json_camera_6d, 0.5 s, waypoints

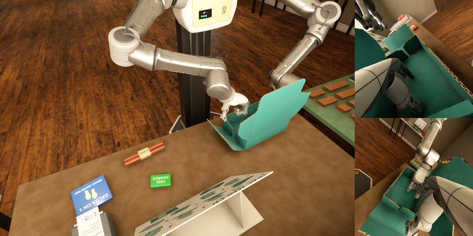R 241 -10 881, 5 73 68, 92 -31 26, 41, tips 12 8 130, 16 83 123, 7 47 80, -11 43 72. L 427 28 1038, 8 72 69, 85 -41 34, 46, tips 12 -8 134, 16 -93 136, 7 -47 79, -11 -44 70. Base. Camera 1595, -8 -71 -70
{"right": {"position": [0.241, -0.010, 0.881], "rotation": [-0.398, -0.613, 0.683, 0.916, -0.308, 0.257], "gripper": 0.041, "thumb": [0.012, 0.008, 0.130], "index": [0.016, 0.083, 0.123], "middle": [0.007, 0.047, 0.080], "ring": [-0.011, 0.043, 0.072]}, "left": {"position": [0.427, 0.028, 1.038], "rotation": [-0.527, -0.556, 0.642, 0.846, -0.411, 0.338], "gripper": 0.046, "thumb": [0.012, -0.008, 0.134], "index": [0.016, -0.093, 0.136], "middle": [0.007, -0.047, 0.079], "ring": [-0.011, -0.044, 0.070]}, "base": [0.000, 0.000, 0.000]}

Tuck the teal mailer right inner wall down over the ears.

{"right": {"position": [0.186, 0.024, 0.871], "rotation": [-0.340, -0.637, 0.692, 0.856, -0.514, -0.052], "gripper": 0.033, "thumb": [0.014, 0.016, 0.126], "index": [0.016, 0.082, 0.123], "middle": [0.007, 0.047, 0.080], "ring": [-0.011, 0.043, 0.071]}, "left": {"position": [0.430, 0.036, 1.051], "rotation": [-0.530, -0.561, 0.636, 0.845, -0.406, 0.347], "gripper": 0.052, "thumb": [0.011, -0.004, 0.134], "index": [0.016, -0.097, 0.136], "middle": [0.007, -0.047, 0.079], "ring": [-0.011, -0.044, 0.070]}, "base": [0.000, 0.000, 0.000]}
